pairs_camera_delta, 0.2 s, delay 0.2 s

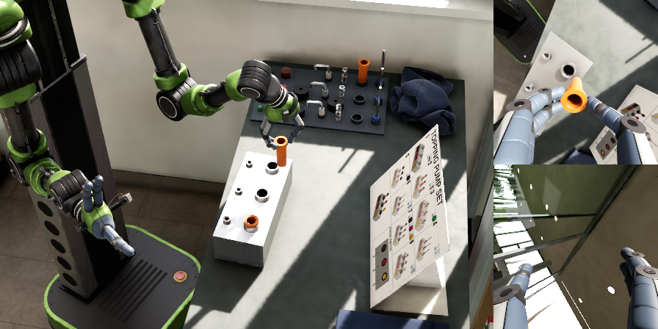R -262 101 1373, 41 -9 -91, -44 -89 -11, 126, tips 0 -75 146, 12 74 147, -12 74 147. L 94 -65 1909, 3 70 72, 97 -19 14, 28, tips 0 22 145, 12 -24 146, -12 -23 147. Base. Camera 1551, -3 -70 -71

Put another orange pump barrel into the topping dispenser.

R: position x=+0 y=+0 z=+0 rotation rx=-0.1 ry=+0.0 rz=+0.0 thumb thumb_x=+0 thumb_y=+0 thumb_z=+0 index index_x=+0 index_y=+0 index_z=+0 middle middle_x=+0 middle_y=+0 middle_z=+0 | L: position x=-54 y=+62 z=-53 rotation rx=+0.0 ry=+8.6 rz=+9.4 grip=-15 thumb thumb_x=+0 thumb_y=-15 thumb_z=-6 index index_x=+0 index_y=+14 index_z=-4 middle middle_x=+0 middle_y=+14 middle_z=-4 | base forward=+0 left=+0 turn_left=+0.0
